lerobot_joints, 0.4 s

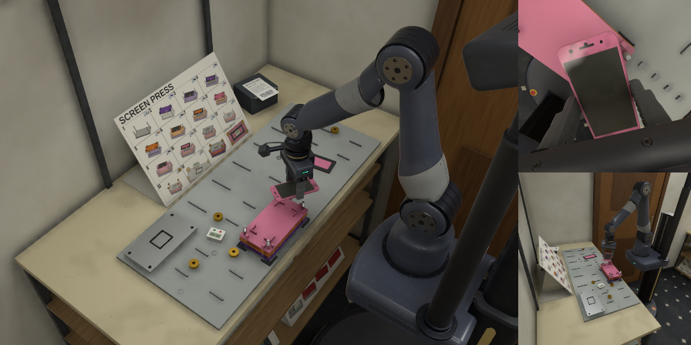R joints -4 25 109 0 46 -53, 407 22 136, 0 0 -100, 84 -55 0, 58. Torso joints 556. Base. Camera -94 852 1153, 42 -57 -71, -80 -60 -1
{"j1.pos": -3.5, "j2.pos": 25.0, "j3.pos": 108.8, "j4.pos": 0.1, "j5.pos": 46.5, "j6.pos": -53.3, "grip.pos": 53, "t1.pos": 555.7, "forward.pos": 0.0, "left.pos": 0.0, "turn_left.pos": 0.0}

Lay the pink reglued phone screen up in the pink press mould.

{"j1.pos": -13.7, "j2.pos": 25.6, "j3.pos": 107.1, "j4.pos": -0.3, "j5.pos": 46.0, "j6.pos": -70.6, "grip.pos": 45, "t1.pos": 555.7, "forward.pos": 0.2, "left.pos": -0.1, "turn_left.pos": 0.0}
